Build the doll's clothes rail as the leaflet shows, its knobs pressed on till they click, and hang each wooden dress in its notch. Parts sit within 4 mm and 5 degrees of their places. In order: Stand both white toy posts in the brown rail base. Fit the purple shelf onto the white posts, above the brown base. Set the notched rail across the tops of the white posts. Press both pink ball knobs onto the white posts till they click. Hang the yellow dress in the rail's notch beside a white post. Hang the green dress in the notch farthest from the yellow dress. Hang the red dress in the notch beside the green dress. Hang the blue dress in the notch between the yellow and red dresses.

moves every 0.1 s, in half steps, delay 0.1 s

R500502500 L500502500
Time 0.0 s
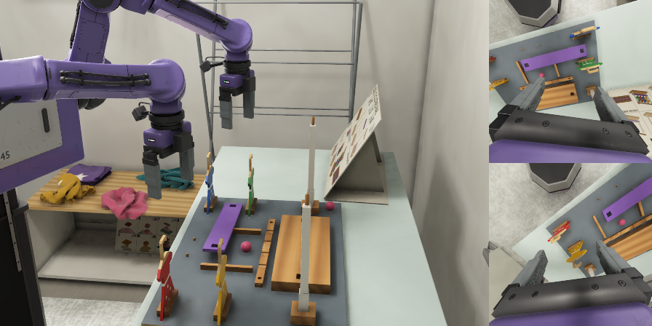C522 R460619510500600500554500584094e387555470 L494612597500600500554500584094e420526575

B502500504
B508500515
B517500531
R504504501 L503504502 B525501547
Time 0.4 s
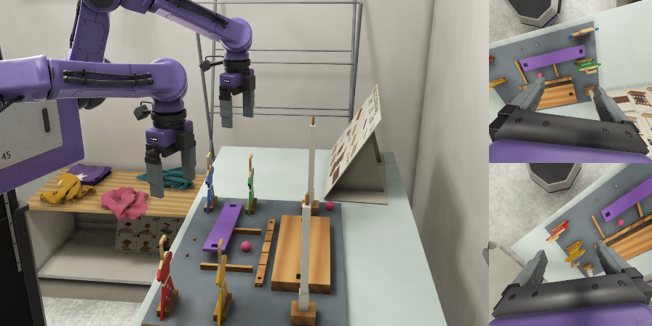C522 R464618513501600500551500586094e393555470 L494612601500600500551500586094e422526576

B532502560
R505504503 B537502571
L499504504 B541503576
B543503579
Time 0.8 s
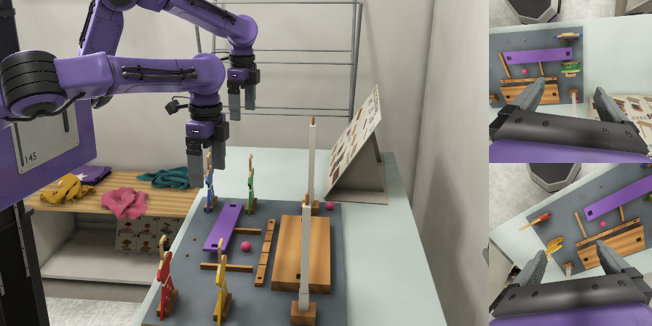C522 R481619526500600500537500593094e413555472 L498612617500600500537500593094e427526581

R499502502 B542503579
B540503573
B535502566
B530502554
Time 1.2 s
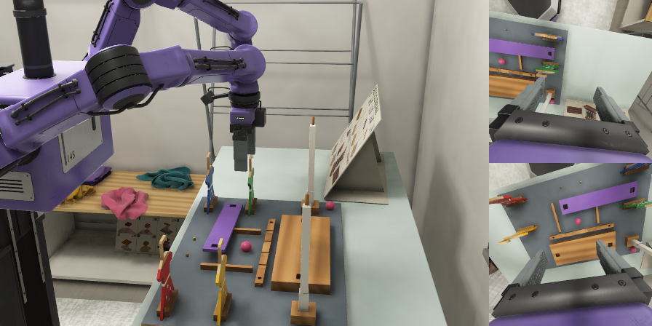C522 R502619550500600500514500599094e452555483 L496612643500600500514500599094e438526593

L498500499 B522501540
R495500497 B514501526
L498500496
R496500495 L499500494
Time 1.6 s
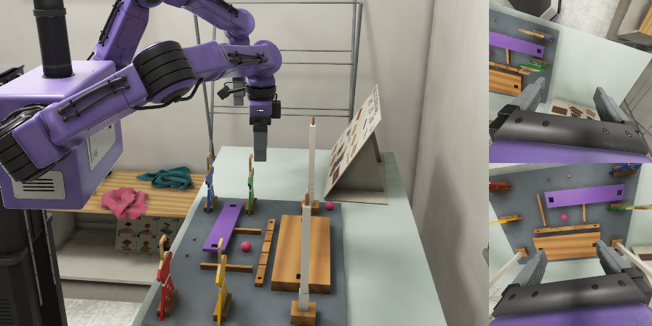C522 R508619560500600500506500600094e463555488 L495612652500600500506500600094e440526596

hold
hold
hold
hold
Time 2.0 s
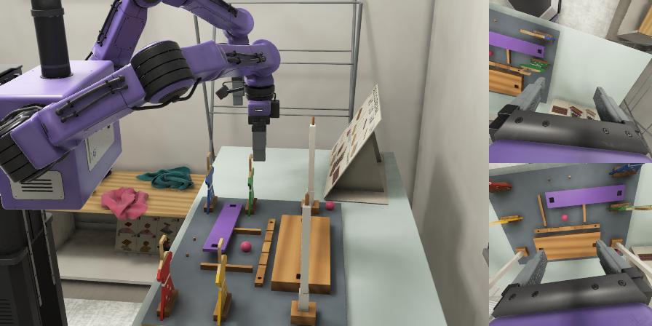C522 R507619559500600500506500600094e463555488 L495612651500600500506500600094e440526596

hold
hold
R503498478499500497500 L513500485499500497500
R508496452500502493500 L531500468498502492496
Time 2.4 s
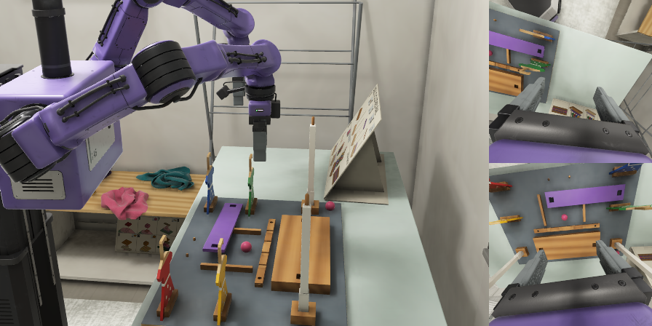C522 R507619559500600500506500600094e463555488 L495612651500600500506500600094e440526596

R516488416498502489500 L558496443497504486500
R517482386498504484486 L577490422498504482485
R517472364498504482500 L592482403497504479500
R518466353497504479486 L600478396497504476484e487498479
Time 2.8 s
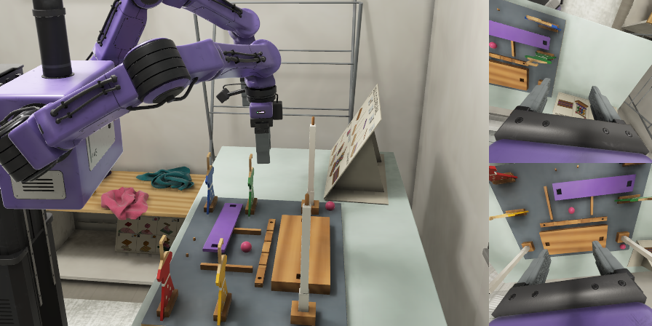C522 R510617547506600499507500600080e462553480 L503611643506600499508501600075e440526594

R517462350496506478500 L603474391496506473500e487498487
R519460351496506478487 L605476392496506473491e488494499
R519460351496506478500 L606480393496506473500e496498499
R520462349497504479497 L608488394496506473500e504500508
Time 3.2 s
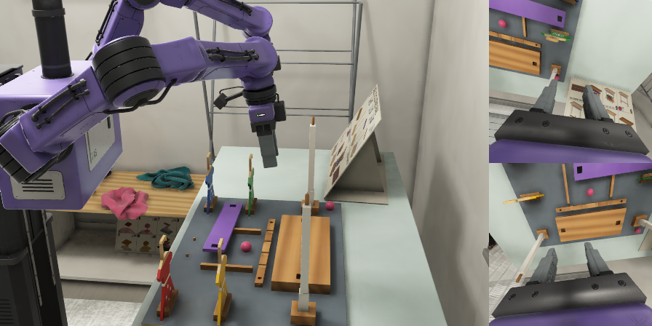C522 R513611525518598498510500599054e454549461 L519607627519598498510500599050e439526592

R524470347497504479500 L602502403496506473500e517508504
R526480348496504481500 L593520416497504476500e526514501
R529498365496506481500 L579540440497504479500e533520498
R533518384497504483500 L563556461498502482500
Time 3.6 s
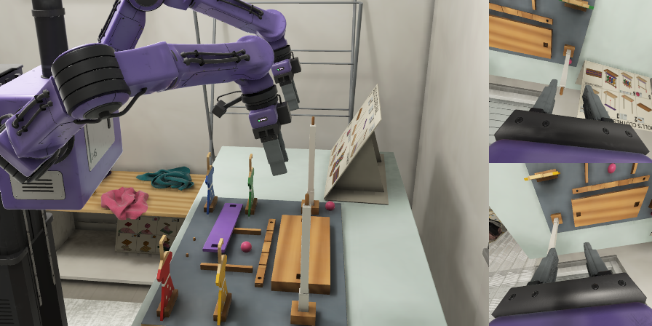C522 R517606500530595497512500599051e441549442 L535608612532595496513500599050e443528592

R536542415497504486500 L548562479
R538560444497504486500 L534558489
R533566469 L519544496
R527562485
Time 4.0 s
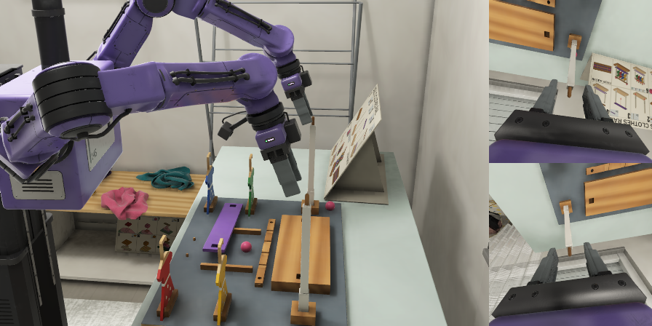C522 R522613489536593495515500599051e439554437 L542617609537593495514500599050e448532592

R517544492
hold
R503510499 L499502502
hold
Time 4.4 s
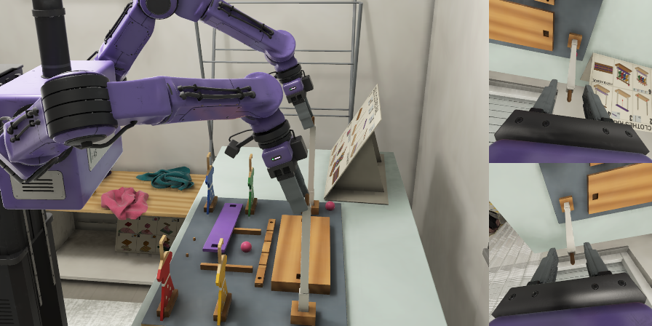C522 R525618488537593495515500599051e441556437 L542618609537593495514500599050e448532592

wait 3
L500504500
R500504500
hold
R500504500
hold
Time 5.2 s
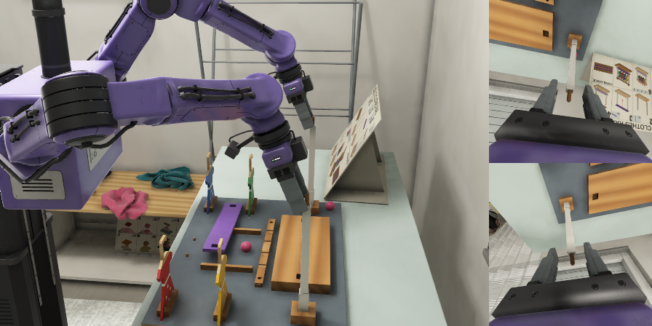C522 R525618488537593494515500599051e441556437 L542618609537593495514500599050e449532592

hold
R504518501 L506518499500502500500
R513534499500500500492 L511536498500502500492
R520554499 L519554496
R526564498500500500494 L527564496500500500493
R526562498 L527562496
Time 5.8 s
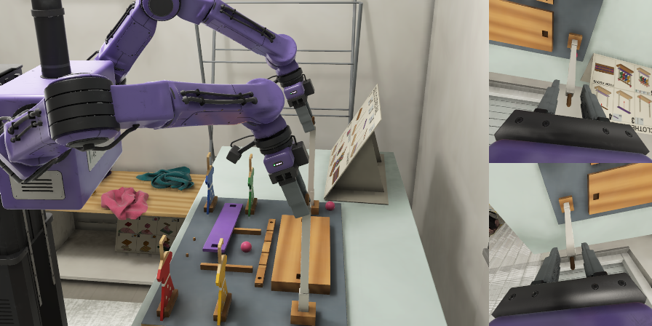C522 R526622488537593494515500599043e443557437 L543621609537593495514500599042e451534593

R521554497 L521554497
R514536497 L513536499
hold
hold
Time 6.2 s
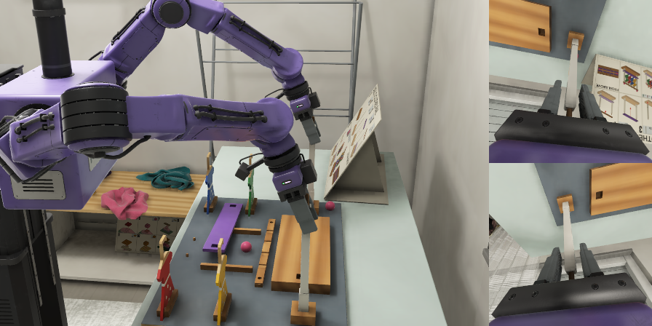C522 R530630487537593494515500599037e446561439 L547630608537593495514500599036e457539594

hold
hold
R500502500500500500464 L500502500500500500464
hold
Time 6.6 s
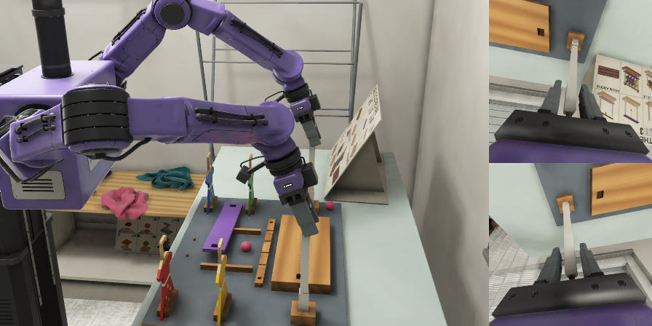C522 R530631487537593494515500599025e446561439 L547631609537593495514500599031e457539594

hold
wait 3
R499492502 L500492500
R499472502 L500472500
R499452504 L498452496
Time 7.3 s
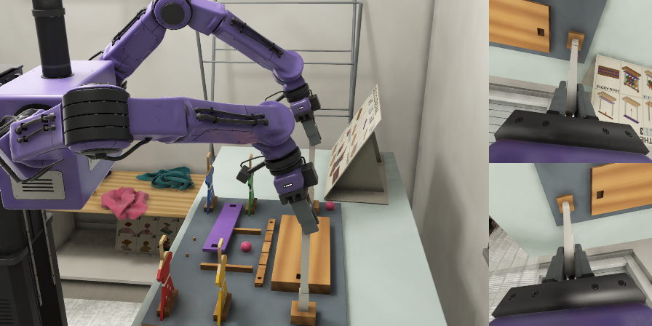C522 R530630487537593494515500599019e446560439 L547630608537593495514500599019e456538594

R499438509 L495438489
R499438530 L490438469
R502444562 L484442441e460470485
R505458593 L479456410e455470484
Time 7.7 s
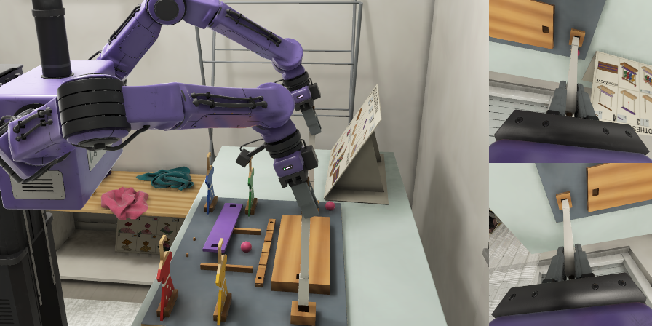C522 R530622489537593494515500599019e445558440 L547622606537593495514500599019e453536593

R507472618500498500500 L473472387e454470486
R506490623 L471492383e463478487
R506510613 L471510393e475484490
R503526584 L479526418e490492500
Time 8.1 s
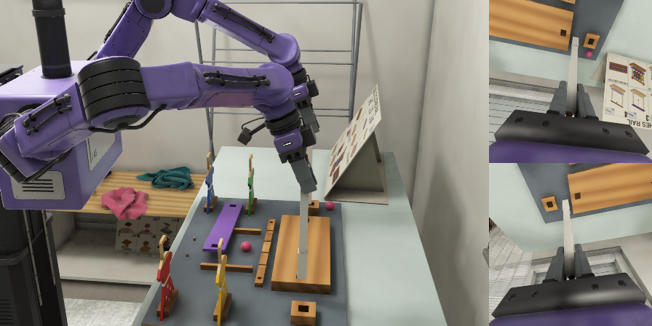C522 R531617508537593494514500599019e452553452 L543617589537593495514500599019e446531590

R502540554 L486538447e503500507
R501536527 L493538471
R501528513
hold
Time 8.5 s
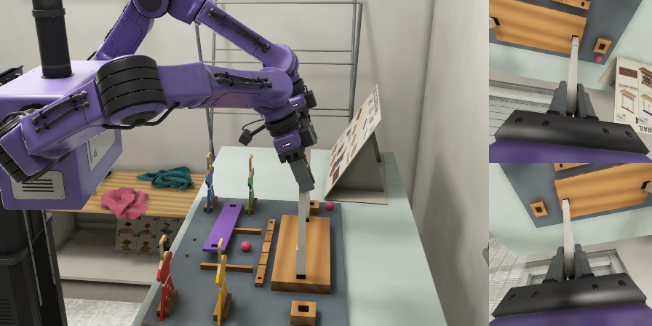C522 R531622514537593495514500599019e455555456 L541622582537593495514500599019e447532590

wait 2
R498502499
hold
L500502500
hold
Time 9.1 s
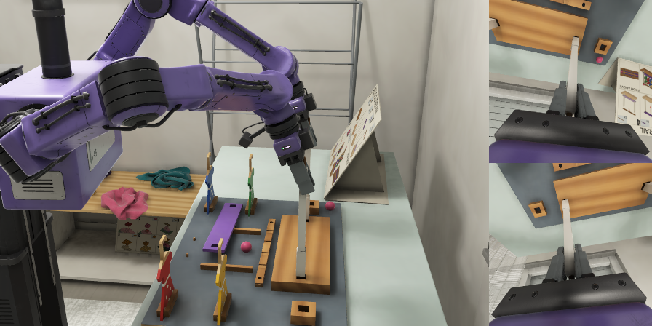C522 R531623515537593495514500599019e456555456 L541623582537593495514500599019e447532590

R500502500 L500504500
R500506500 L500506500
R500510500 L500510500
R500514500 L500514500
R500516500 L498516499
R500518500 L498518499
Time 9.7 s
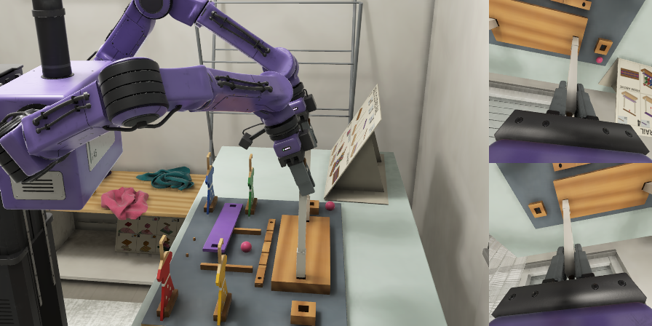C522 R531624515537593495514500599019e456556456 L541624582537593495514500599019e448533590

R500518500 L498518499
R500518500 L500518500
R500518500 L500518500
R500518500 L499518502
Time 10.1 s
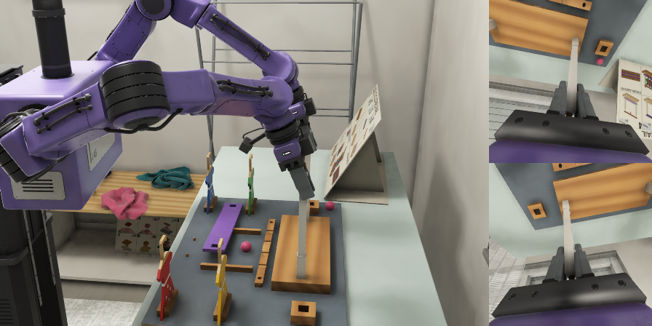C522 R531626515537593495514500599019e457557457 L541626581537593495514500599019e449533590

R498518499 L499518502
R498516499 L499516502
L500512500
R500508500
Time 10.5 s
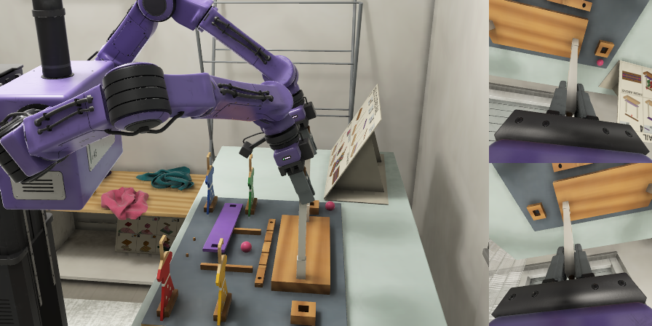C522 R531629515537593495514500599019e457558456 L541629582537593495514500599019e450534590

hold
hold
R499502502500500500531 L498504499500500500531
hold
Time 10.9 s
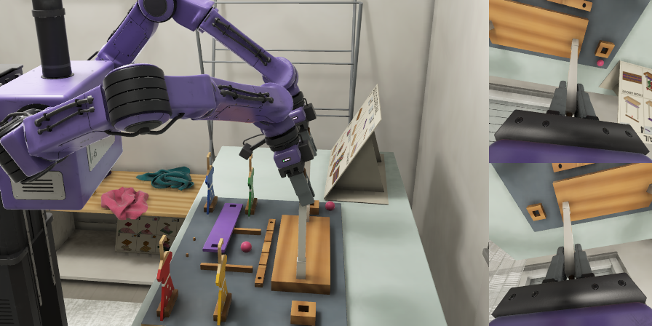C522 R531629515537593495514500599019e457558457 L541629582537593495514500599019e450534590

hold
R500502500 L500502500
hold
hold
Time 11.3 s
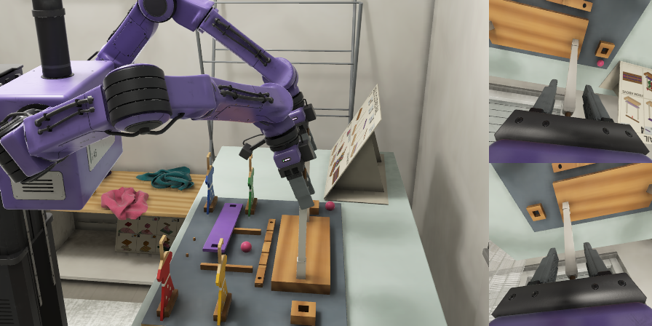C522 R531629515537593495514500599050e457558457 L541629581537593495514500599050e450534590

hold
R494488501 L494488501
R486468503 L486470503
R476444503 L478448504
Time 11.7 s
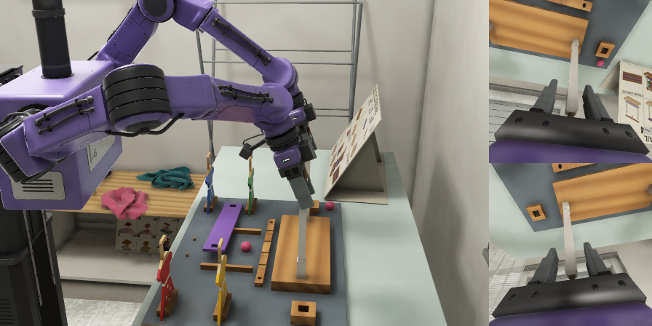C522 R531629515537593495514500599050e457558456 L541629582537593495514500599050e450534590

R469428503 L471430504
R463414497500504500500 L462426506496492502500
R462406484501510503500 L454432507493480507500e442460514
R464400456501516503500 L444452508487466513500
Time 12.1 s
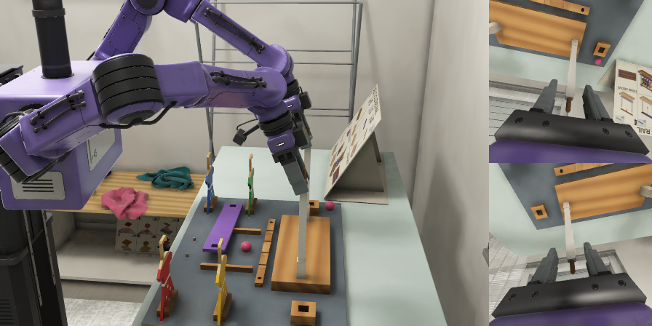C522 R527618515537593495515500599050e452551454 L536619582537593494513501599050e442528591

R467398427499520504500 L431474509485458514503
R473400402499524504500 L424500509483456515500e450474510
R475404384499524504500 L421518509484454516503e458478512
R479410377502524504500 L421534509484454516500
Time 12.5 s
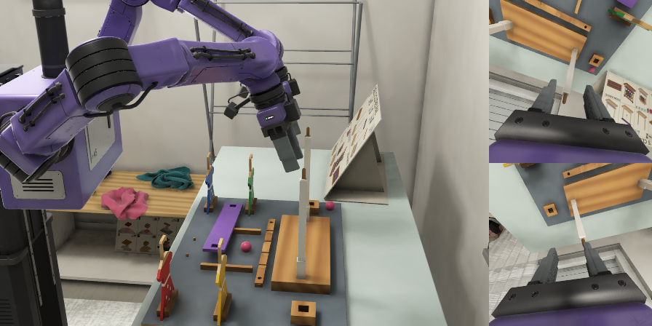C522 R523604507536593492523500597050e446547450 L528614583533594494495508600053e436525592

R481416378501524503500 L426544510484454516504
R484428395501522503500 L428552509486452517500e479490503
R485440415501518503500 L431556509486452517504e486492507
R489460444 L434558508488452518500
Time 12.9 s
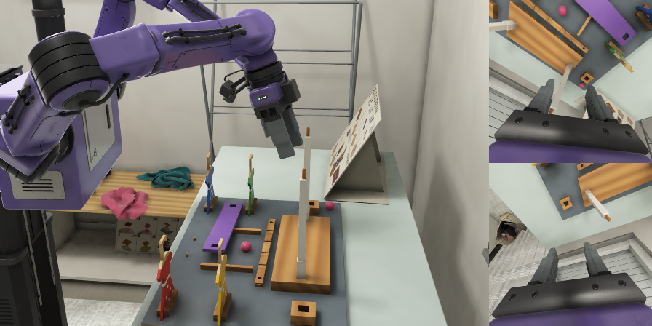C522 R519589487533594488536499593050e435544442 L515620585526596494467515593064e431522593

R494478469499506502500 L436560509489452517504
L438562509489452517500
L439564507489452517504e501500503
L441566506490452515500e507502507
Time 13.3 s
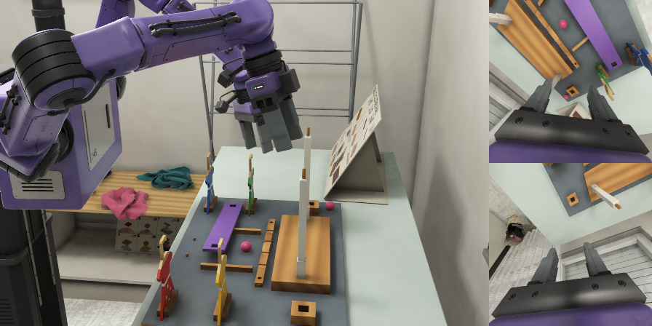C522 R518585482532594487539499592050e433543441 L506628586520598493446516583068e431522592

L441566506492452516500
R500502500 L443568505493452517500
L446568505493452517500
L449572504493452517500
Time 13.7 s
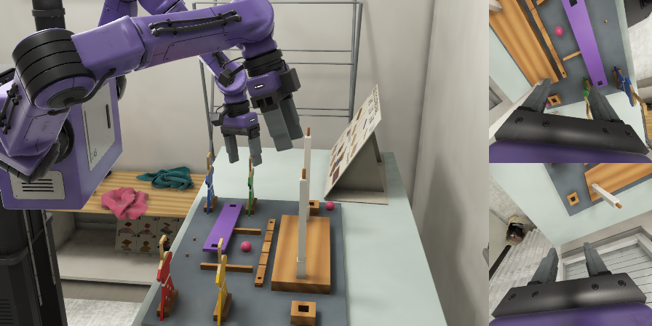C522 R518585482531594487539500592050e433543441 L498638587514599492426515565072e433523593

L452574503494452515500
L454576503496452517500
L459576504496452517500
L466578501498452518500
